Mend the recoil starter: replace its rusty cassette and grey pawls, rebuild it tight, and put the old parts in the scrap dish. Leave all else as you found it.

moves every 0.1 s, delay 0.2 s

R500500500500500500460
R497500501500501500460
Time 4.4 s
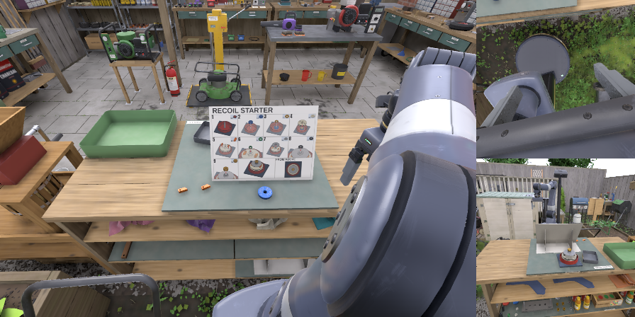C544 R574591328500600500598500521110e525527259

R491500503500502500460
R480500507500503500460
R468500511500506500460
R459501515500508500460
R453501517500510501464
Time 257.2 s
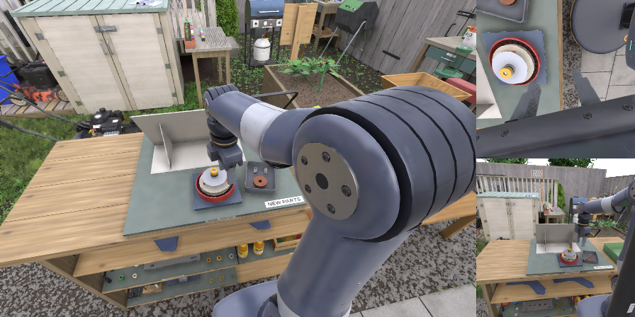C544 R491615351500600500543500410049e525528278

done
